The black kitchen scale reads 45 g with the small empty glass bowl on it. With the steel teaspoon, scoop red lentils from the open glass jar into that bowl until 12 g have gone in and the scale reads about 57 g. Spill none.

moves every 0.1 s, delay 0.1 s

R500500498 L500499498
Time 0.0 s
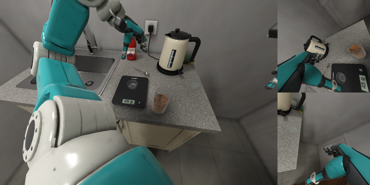C550 R573539286500600500581500558063t510492581i514569582m503570583r492570580l481569568e564519224 L495538316500600500419500442063t510508581i514431582m503430583r492430580l481431568e442539303 E554549

R505499485
R513497465500501500500
R518496452501502500500
R520497448500502500500
R519497449500502500500
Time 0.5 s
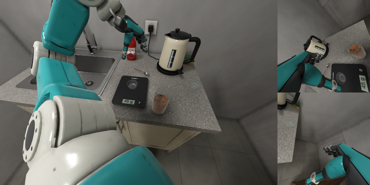C550 R579538272500600500582500557063t510492581i514569582m503570583r492570580l481569568e569519212 L496538316500600500419500442063t510508581i514431582m503430583r492430580l481431568e442538303 E554549

R519496451500502500500
R519497451500502500500
R520497450500502500500
R520497449500502500500
R520497450500502500500
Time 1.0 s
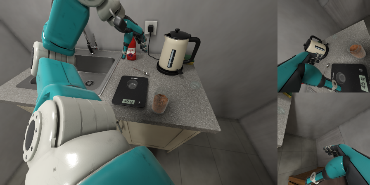C550 R589537246500600501584500554063t510492581i514569582m503570583r492570580l481569568e571523189 L495538316500600500419500442063t510508581i514431582m503430583r492430580l481431568e442539303 E554549

R514498463
R506499482
hold
L499500500
hold
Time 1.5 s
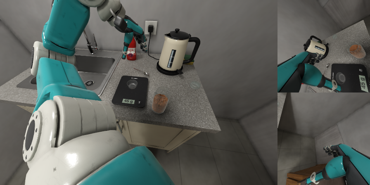C550 R594536233500600501585500552063t510492581i514569582m503570583r492570580l481569568e568526177 L496538316500600500419500442063t510508581i514431582m503430583r492430580l481431568e442539304 E554549

hold
hold
R498499498
hold
R499499498
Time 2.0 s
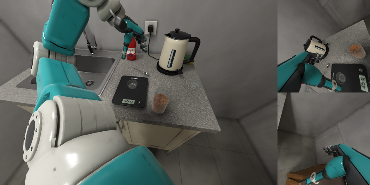C550 R594536233500600500585500552063t510492581i514569582m503570583r492570580l481569568e568526177 L495538316500600500419500442063t510508581i514431582m503430583r492430580l481431568e442539303 E554549

hold
hold
hold
hold
L500500500499500499500
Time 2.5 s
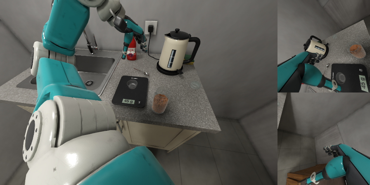C550 R594536233500600500585500552063t510492581i514569582m503570583r492570580l481569568e568526177 L495538316500600500419500442063t510508581i514431582m503430583r492430580l481431568e442539303 E554549

L500501501498500499500
L501502502497501498500
L502502504496501498500
Re501500502 L502503505495501497500e503504502
L503504506495501496500e504506502
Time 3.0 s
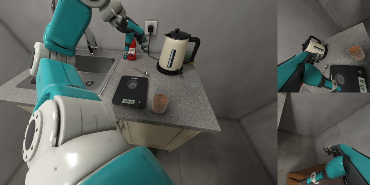C550 R594536233500600500585500552063t510492581i514569582m503570583r492570580l481569568e568526177 L496540318502600494418498443063t510508581i514431582m503430583r492430580l481431568e442539303 E554549

L504505507494501496500e504506502
L504506508493501496500e503504502
L505507509493501495500e502504501
L506508510492501494500e504506502
L508509511492501494500e505506503
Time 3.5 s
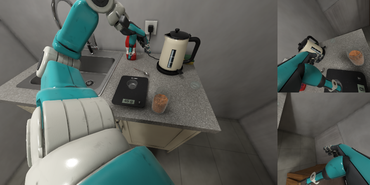C550 R594536233500600500585500552063t510492581i514569582m503570583r492570580l481569568e568526177 L499543323510598481417498445063t510508581i514431582m503430583r492430580l481431568e443542304 E554549

L509511512492501494500e507507504
L509513513492501494500e507506504
L510515513492501494500e507505504
L511517513492501494500e509506505
L513517513492500495500e510505505
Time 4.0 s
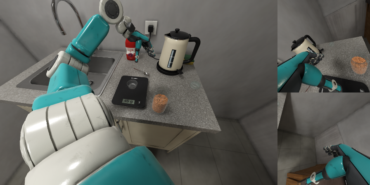C550 R594536233500600500585500552063t510492581i514569582m503570583r492570580l481569568e568526177 L505550329520592466415499447063t510508581i514431582m503430583r492430580l481431568e446546306 E554549

L514518513493500495500e512505506
L514520513495500496500e512503506
L513521513496499497500e512502506
L513522513497499498500e513502506
L513522513498499499500e514501506
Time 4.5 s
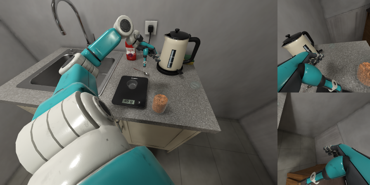C550 R594536233500600500585500552063t510492581i514569582m503570583r492570580l481569568e568526177 L513561337527586456416499446063t510508581i514431582m503430583r492430580l481431568e452549308 E554549

L512521513499498501500e515500506
L510520513501497502500e515500506
L508519514502497503500e515497506
L505518515504497504500e515496506
L502516516506497505500e514495505
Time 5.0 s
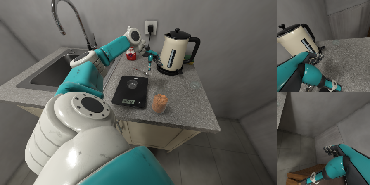C550 R594536233500600500585500552063t510492581i514569582m503570583r492570580l481569568e568526177 L520573347526587459418497442063t510508581i514431582m503430583r492430580l481431568e460547312 E554549

L499513517507497505500e513494505
L496510519508496506500e513492505
L493507520509496506500e512492504
L491504520510495507500e511492504
L488501521510495507500e510493502
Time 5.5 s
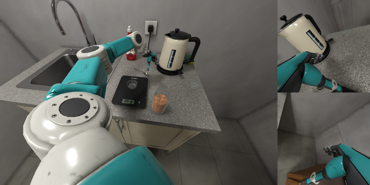C550 R594536233500600500585500552063t510492581i514569582m503570583r492570580l481569568e568526177 L518578357520594472422498437063t510508581i514431582m503430583r492430580l481431568e464544313 E554549

L486498521510495507500e510491503
L485496520511495507500e508489503
L484493519511496506500e506491501
L483492517510496506500e506492502
L483491515509496506500e505494500
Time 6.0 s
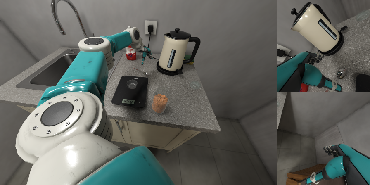C550 R594536233500600500585500552063t510492581i514569582m503570583r492570580l481569568e568526177 L510576370510599493428502430063t510508581i514431582m503430583r492430580l481431568e467539314 E554549

L484491513508496505500e504495501
L486491510507496504500e504496501
Re500499501 L488491508506497504500e504495500
L491493506505498503500e505496499
L493495503503498502500e504498500
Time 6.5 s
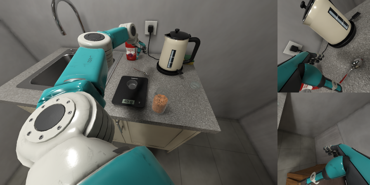C550 R594536233500600500585500552063t510492581i514569582m503570583r492570580l481569568e568526177 L503572378502600506433506426063t510508581i514431582m503430583r492430580l481431568e468536314 E554549

L496496500502499501500e503498500
hold
L499499498
hold
hold
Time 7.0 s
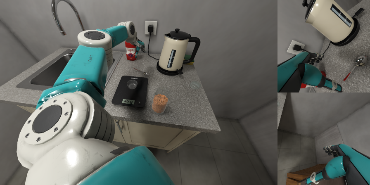C550 R594536233500600500585500552063t510492581i514569582m503570583r492570580l481569568e568526177 L501571379501600509433507426063t510508581i514431582m503430583r492430580l481431568e468535314 E554549

hold
hold
hold
Lr500505501l500501501
Li501500500m501500500r500525498l501513504
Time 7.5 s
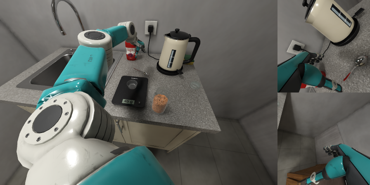C550 R594536233500600500585500552063t510492581i514569582m503570583r492570580l481569568e568526177 L501571379501600509433507426063t510508581i514431582m503430583r492430580l481431568e468535314 E554549

Li502500500r501541480l504534499
Lm501500500r502536467l505541481
Lm501500500r501519469l503528469
Ll501510475
Ll500500487
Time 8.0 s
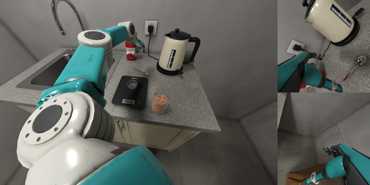C550 R594536233500600500585500552063t510492581i514569582m503570583r492570580l481569568e568526177 L501571379501600509433507426063t510508581i516431582m504430583r493474549l486475547e468535314 E554549

Lr500500496l501500496
R499502499e502504504 L500501497l500500498
R500509499e504514506 L500508497r500500499l500500499e502515501
R500517499e505525507 L500516497r500500499e502528501
R500523499e505531507 L500523498e503535501
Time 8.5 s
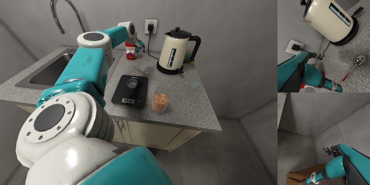C550 R594536233500600500585500552063t510492581i514569582m503570583r492570580l481569568e568526177 L501571379501600509433507426063t510508581i516431582m504430583r493474544l486474540e468535314 E554549

R499526498e505532506 L499526498e503536501
R499524498e504528504 L499524497500500500500e502531501
R499521498e503524504 L499519497e503526501
R499517498e503522505 L500515498e504524501
R499511498e504520508 L500510498e505524501
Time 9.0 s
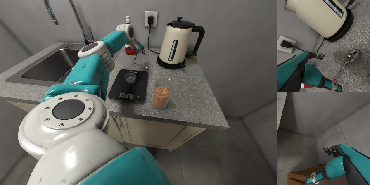C550 R592538232500600500585500552063t510492581i514569582m503570583r492570580l481569568e569531178 L500573378500600509433507426063t510508581i516431582m504430583r493474544l486474540e466541314 E554549

Re503512507 Le505514501
hold
hold
hold
hold
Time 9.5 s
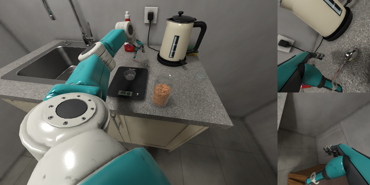C550 R592536232500600501585500552063t510492581i514569582m503570583r492570580l481569568e570532179 L500571378501600509433507426063t510508581i516431582m504430583r493474544l486474540e466543313 E554549

L500504497t500488501i500511501m500509500
L499508497t500486501i500514501m500512500
L499510497t500487500i500512500m500512500
L500510497500499499500t500490500i500509500m500512500
L500510497t500489500i500510500m500512500
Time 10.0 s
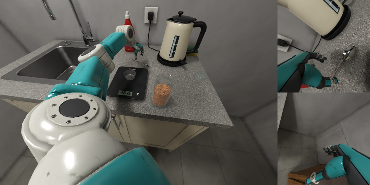C550 R592536232500600500585500552063t510492581i514569582m503570583r492570580l481569568e570532179 L500575377501600509433507426041t510494582i516444583m504442583r493474544l486474540e466544313 E554549

L500510498t500493500i500505500m500508500
L500510498t500495500i500506500m500505500
L499511498t500495499i500504499m500503499
L499510498t501486496i499509498m500506498r500499499l501500498
L499510497t500499500i500501500m500501500r500499500l501500500
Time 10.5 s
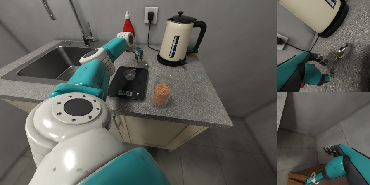C550 R592536232500600500585500552063t510492581i514569582m503570583r492570580l481569568e570532179 L500580377501600508434507425020t510484582i516454583m504454582r493474544l486474540e466546313 E554549

L500506497
Ll500500501
hold
L499499498
Lt500501500
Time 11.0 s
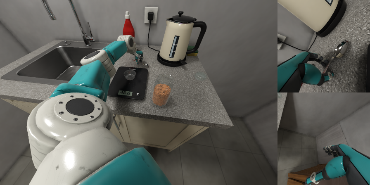C550 R592536232500600500585500552063t510492581i514569582m503570583r492570580l481569568e570532179 L500583377501600508434507425019t510483582i516455583m504454583r493473544l486474540e466548313 E554549

hold
hold
hold
L500499496
L500498495
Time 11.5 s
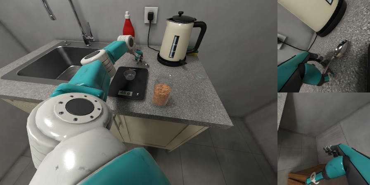C550 R592536232500600500585500552063t510492581i514569582m503570583r492570580l481569568e570532179 L500583377501600508434507425020t510484582i516454583m504454583r493473544l486474540e466548313 E554549

L499498496
hold
hold
Lt500497500i500503500m500502500
Lt500494500i500506500m500505500
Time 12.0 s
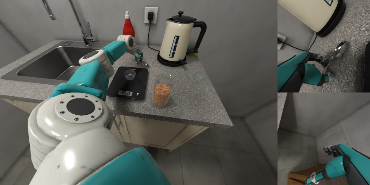C550 R592536232500600500585500552063t510492581i514569582m503570583r492570580l481569568e570532179 L500583377501600508434507425020t510484582i516455583m504454583r493473544l486474540e465548313 E554549

hold
Lt500495500i500505500m500505500
Lt500498499i500502499m500501499
Lt500494498i499504499m500503499r500500499l500500499
Lt500499500i500502500m500501500r500501500
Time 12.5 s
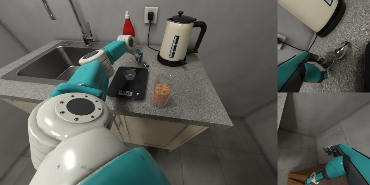C550 R592536232500600500585500552063t510492581i514569582m503570583r492570580l481569568e570532179 L500583377501600508434507425006t510477581i516462582m504460582r493473544l486474539e465548313 E554549

Lt500496499i499503500m500502500r500500499
Lr500500498l500500499
Lt501496499m500502499l501500498
Lr500500498
Li500503499
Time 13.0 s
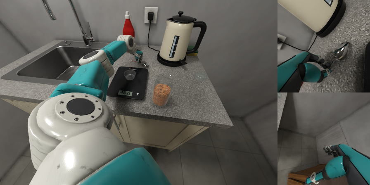C550 R592536232500600500585500552063t510492581i514569582m503570583r492570580l481569568e570532179 L500583377501600508434507425002t510474581i515463583m504462582r493473542l486474538e465548313 E554549

L507499494499499500500t500498500r500499499l500499499
L517499489497499499500
L523499485496498498500
L524499484496497498500m500501500
L524500484496496498500
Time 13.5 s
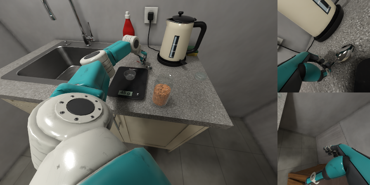C550 R592536232500600500585500552063t510492581i514569582m503570583r492570580l481569568e570532179 L507582373503600504436505423001t509474582i515464583m504463581r493473540l486473536e466548313 E554549

L523500484496495498500t501499500i500501500m500500501
L523500483496494498500l500500501
L523500483496493498500t501500500r500501501
L523500482497491499500l500501501
L522500481498490499500
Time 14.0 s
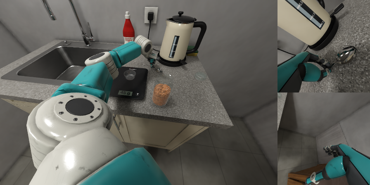C550 R592536232500600500585500552063t510492581i514569582m503570583r492570580l481569568e570532179 L520582364506600497445501416001t509475582i516464583m504463582r493473541l486473537e468549313 E554549

L521500481499488500500i500500499r500500501l500500501
L521500481500487500500m500499500
L515500486500491500500t501500500r500500501
L506500493500496500500
Lt502498499i500501500m500501500
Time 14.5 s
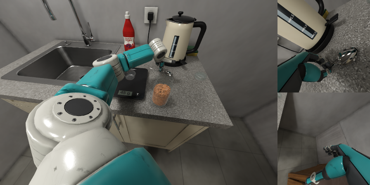C550 R592536232500600500585500552063t510492581i514569582m503570583r492570580l481569568e569532179 L530583356506600497461500408002t509475582i516464582m504462582r493473542l486474538e473551313 E554549

Lt502496499i500502500m500502500
Lt502495499r500500499l501500499
R499498499 Lm500502499
R499496499e501497503 Lt501498499r500500498e502499499
R499493499e501494503 L499501499i499501500r500499499e503496499
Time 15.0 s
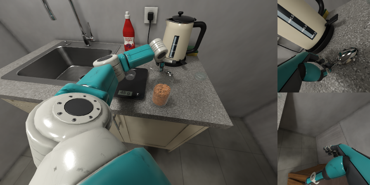C550 R592535232500600500585500552063t510492581i514569582m503570583r492570580l481569568e570532179 L530583356506600497462500408000t510474582i516465582m505463582r493474541l486474537e473551313 E554549

R499490499e500491502 Lt501500500i499500500m499501500e503494498
R499487498e500488502 Le504492498
R499484498e500486503 Lr500500501e504491497
R499482499e500483503 Le505490497
R499481500e500482503 Ll500500501e505489496
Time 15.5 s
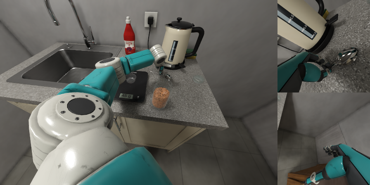C550 R593535232500600501585500552063t510492581i514569582m503570583r492570580l481569568e570533180 L530589356506600497462500408002t510475582i515464583m504463582r494473541l486474537e474554313 E554549

R499480499e500481503 Lt501500500m501500500e506488496
R499479499e500480503 Lr500500501e507488496
R499479499e500479503 Le508489496
R499479499e500480503 Le508489495
R499480499e500480502 Li501500500e509488495
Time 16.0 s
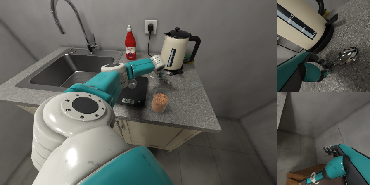C550 R594535233500600500585500552063t510492581i514569582m503570583r492570580l481569568e571533181 L531600357506600497462500408002t510476582i515464583m505462582r494473542l486474538e477558311 E554549

R499481499e500480502 Le510488495
R499483499e500482501 L499500499e510488495
R499486499e500485502 Le510490495
R499488499e500488502 Le509493496
R499491500e500491503 L499499499e507495497
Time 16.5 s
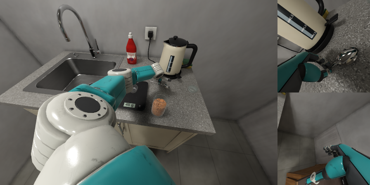C550 R595536234500600500585500552063t510492581i514569582m503570583r492570580l481569568e571533182 L532611358506600497462500408003t510476582i516464583m505462582r494473543l486474538e482561310 E554549

R499494500e501495503 Le505497496
hold
hold
L499499498
hold
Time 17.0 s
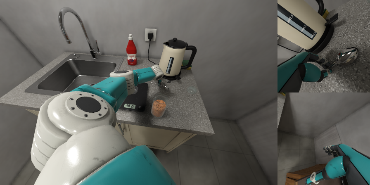C550 R595536234500600500585500552063t510492581i514569582m503570583r492570580l481569568e571533182 L532612358506600497462500408003t510476582i516464583m505462582r494473543l486474538e483562309 E554549

hold
L510499496500494499500
L521499492500489499500
L525498487500487500500
L523498484500486500500
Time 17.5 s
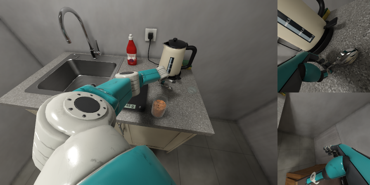C550 R595536234500600500585500552063t510492581i514569582m503570583r492570580l481569568e571533182 L538612356507600498471500404004t510477582i516464583m505462582r494473543l486474538e488562308 E554549

L519498481500485500500
L516498479500484500500
L513498478500484499500
L511499478501485499500
L510499478500485500500t500499500m499500500
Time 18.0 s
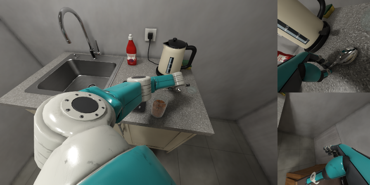C550 R594536234500600501585500552063t510492581i514569582m503570583r492570580l481569568e571533182 L549612345508600501502500400003t510476582i516464583m505462582r494473543l486474538e499564302 E554549

L510499478500485500500
L510499477500485500500
L510499476500485500500
L507499474500485500500
L504499472499486500500
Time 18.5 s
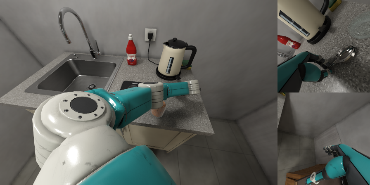C550 R594536234500600501585500552063t510492581i514569582m503570583r492570580l481569568e571533182 L554612334507600503527500404004t510476582i516464583m504462582r494473543l486474538e507564296 E554549

L501499471499486500500
L500499471500486500500
L498499471500487500500
L497499471500487500500
L495499471500486500500e505502491
